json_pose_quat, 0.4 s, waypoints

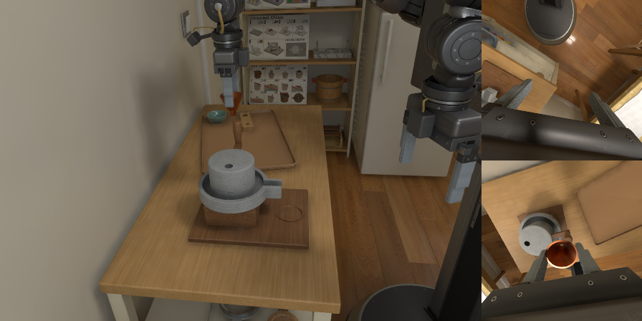R 593 -198 288, 0 0 -100, -37 -93 0, 53. L 350 199 267, 0 0 -100, 0 100 0, 110. Camera 741 632 605, -16 -85 -51, -97 22 -5
{"right": {"position": [0.593, -0.198, 0.288], "rotation": [0.000, -0.982, 0.188, 0.001], "gripper": 0.053}, "left": {"position": [0.350, 0.199, 0.267], "rotation": [0.001, -0.001, -1.000, -0.002], "gripper": 0.110}}

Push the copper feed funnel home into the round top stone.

{"right": {"position": [0.621, -0.098, 0.299], "rotation": [0.001, -0.982, 0.188, -0.001], "gripper": 0.040}, "left": {"position": [0.350, 0.200, 0.267], "rotation": [0.001, -0.001, -1.000, -0.001]}}
